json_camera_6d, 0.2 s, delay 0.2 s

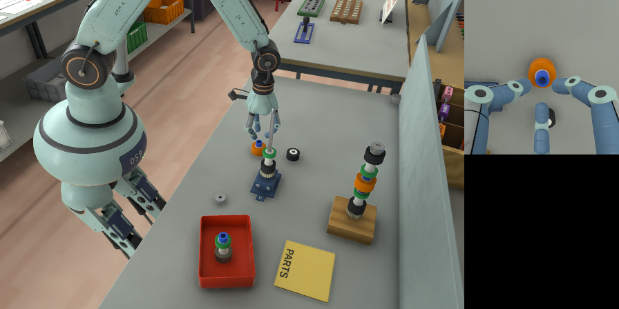R 85 -68 1107, -1 76 65, 74 -43 52, 29, tips 0 -22 146, 19 11 146, -19 11 146. Base. Camera 745, 1 -76 -65
{"arm": {"position": [0.085, -0.068, 1.107], "rotation": [-0.673, -0.483, 0.560, 0.739, -0.432, 0.516], "gripper": 0.029, "thumb": [0.000, -0.022, 0.146], "index": [0.019, 0.011, 0.146], "middle": [-0.019, 0.011, 0.146]}, "base": [0.000, 0.000, 0.000]}

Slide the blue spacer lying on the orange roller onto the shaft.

{"arm": {"position": [0.085, -0.060, 1.114], "rotation": [-0.673, -0.483, 0.560, 0.739, -0.434, 0.515], "gripper": 0.030, "thumb": [0.000, -0.023, 0.147], "index": [0.020, 0.011, 0.147], "middle": [-0.020, 0.011, 0.147]}, "base": [0.000, 0.000, 0.000]}
